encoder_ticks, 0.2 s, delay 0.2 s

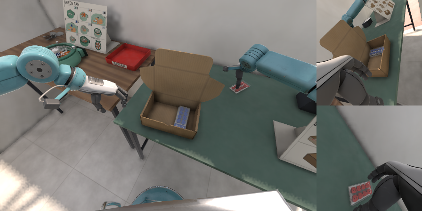R joints 81 54 -79 76 40 -71 55, 621 -476 76, -10 -24 -97, 88 -48 3, 76, tips 15 3 125, 21 93 126, 4 94 125. L joints 93 55 -85 118 95 -55 -12, 446 133 154, -3 -1 -100, -31 95 0, 57, tips 15 -11 125, 21 -83 126, 4 -83 125. Torso joints 250. Base. Camera 166 -7 513, 60 -6 -80, -9 -100 0
2969,2659,1152,2911,2498,1243,2676,76,15,3,125,21,93,126,4,94,125,3108,2676,1084,3385,3130,1420,1911,57,15,-11,125,21,-83,126,4,-83,125,250,0,0,2048

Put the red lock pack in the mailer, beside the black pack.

2961,2713,1163,2911,2583,1390,2447,78,15,0,125,22,93,126,4,94,125,3108,2676,1084,3385,3130,1420,1911,57,15,-11,125,21,-83,126,4,-83,125,250,0,0,2048
